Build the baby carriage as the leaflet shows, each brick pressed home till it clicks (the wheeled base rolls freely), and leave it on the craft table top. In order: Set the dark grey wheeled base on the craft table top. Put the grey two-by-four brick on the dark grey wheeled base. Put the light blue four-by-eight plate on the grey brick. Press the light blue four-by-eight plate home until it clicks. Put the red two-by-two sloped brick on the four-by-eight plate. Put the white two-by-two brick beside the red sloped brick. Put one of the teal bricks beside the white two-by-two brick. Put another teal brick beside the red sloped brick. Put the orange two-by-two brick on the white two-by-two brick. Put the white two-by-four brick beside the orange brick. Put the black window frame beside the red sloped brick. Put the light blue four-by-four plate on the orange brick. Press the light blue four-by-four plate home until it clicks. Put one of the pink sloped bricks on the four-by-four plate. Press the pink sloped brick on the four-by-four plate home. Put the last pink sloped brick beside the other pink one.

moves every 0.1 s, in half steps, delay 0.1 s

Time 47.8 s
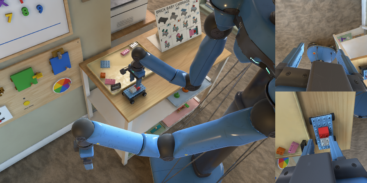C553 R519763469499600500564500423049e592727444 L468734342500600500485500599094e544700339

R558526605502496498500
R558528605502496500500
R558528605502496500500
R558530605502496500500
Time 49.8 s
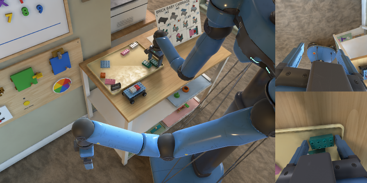C553 R553785533500600499570500429077e586725460 L468734342500600500485500599094e544700339

hold
R500500500500500500460
R500500500500500500490
R500494500500500500490
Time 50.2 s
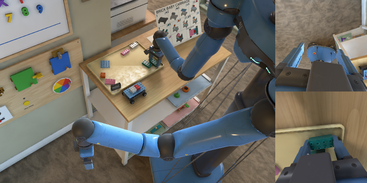C553 R553786532500600499570500429063e586725460 L468734342500600500485500599094e544700339

R500466500500500500490
R498438496
R486426473500502500500
R469430445
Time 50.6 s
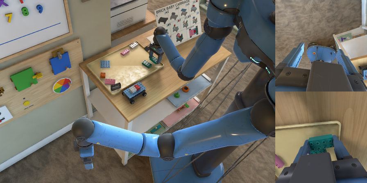C553 R552778532499600500570500428063e586725460 L468734342500600500485500599094e544700339

R455450420500502500500
R445470404500504500500
R443482401
R441488399498502500500
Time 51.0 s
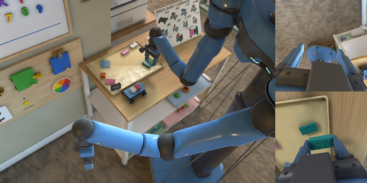C553 R542766513500600501568501427063e588727451 L468734342500600500485500599094e544700339

R441490399498504500500
R443492397
R441492397498502502500
R441492399498504502500
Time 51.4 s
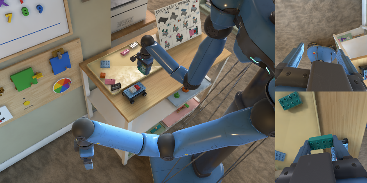C553 R531764494500600501567501426063e591727445 L468734342500600500485500599094e544700339

R441490399498504500500
R441492399
R445496404498502500500
R452500414498504502500
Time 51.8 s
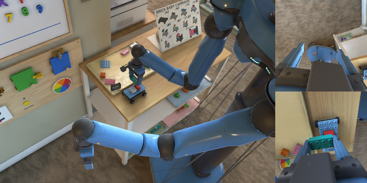C553 R516762469500600501565501424063e590727445 L468734342500600500485500599094e544700339

R462506431
R471510450498502500500
R484508473
hold
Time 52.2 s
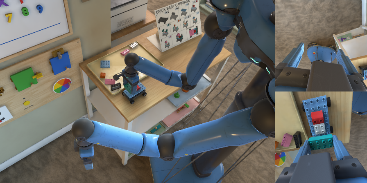C553 R509764456500600501563500423063e586727445 L468734342500600500485500599094e544700339

hold
hold
R502508500
R502518500
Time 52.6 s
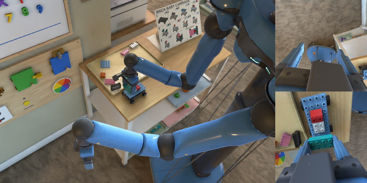C553 R509764455500600500563500423063e585727445 L468734342500600500485500599094e544700339

R502520500
R500518500
R500518502
R502516502
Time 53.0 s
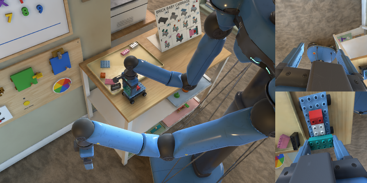C553 R509768455500600500563500423063e586727444 L468734342500600500485500599094e544700339

R504512502
R502506500
hold
R500500500
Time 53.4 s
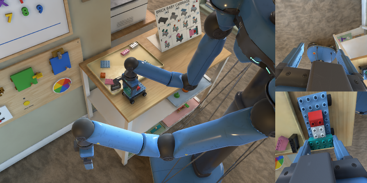C553 R509771455500600500563500423063e587727444 L468734342500600500485500599094e544700339

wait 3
R502502500
R500504500
R500504500
R500506500
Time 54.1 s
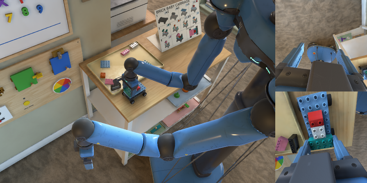C553 R509772456500600500563500423063e587727444 L468734342500600500485500599094e544700339

R502512500
R502516500
R502520502498500498500
R502524502
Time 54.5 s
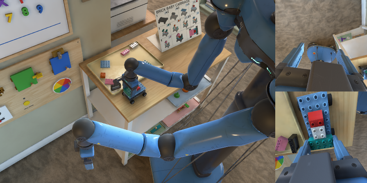C553 R509772455499600500563501423063e587727444 L469734342500600500485500599094e544700339

R502526502
hold
hold
hold
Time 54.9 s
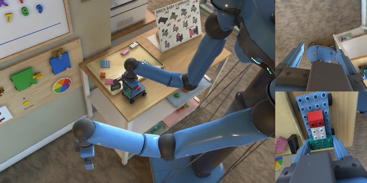C553 R509773455500600499563500423063e587727444 L469734342500600500485500599094e544700339

R502512502
R502504502500500500513
R502502500
hold
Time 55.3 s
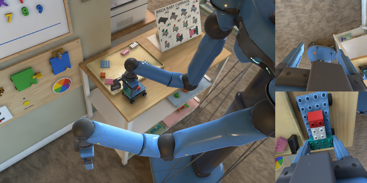C553 R509773456500600499563500423063e587727444 L468734342500600500485500599094e544700339

hold
hold
hold
R500494502
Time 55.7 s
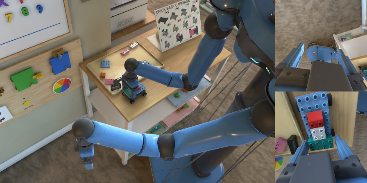C553 R509773455500600499563500423076e588727444 L468734342500600500485500599094e544700339

R500466502
R503438506502500500504
R515446539502498500500
R533472575500494500500
